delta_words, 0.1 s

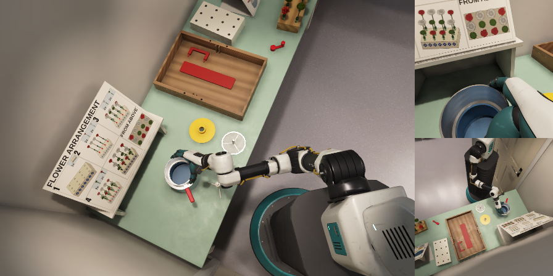R -238 1295 258, -56 73 -40, -59 0 81, 96, tips 15 -16 120, 21 113 119, 4 111 123, -12 109 120, -28 106 101. Base. Camera 1436, -10 95 29, 99 10 0

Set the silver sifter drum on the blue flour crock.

R right 1 down 5 tipaway 0t500516503i500483505m500483503r500500500l500500500 B500500500
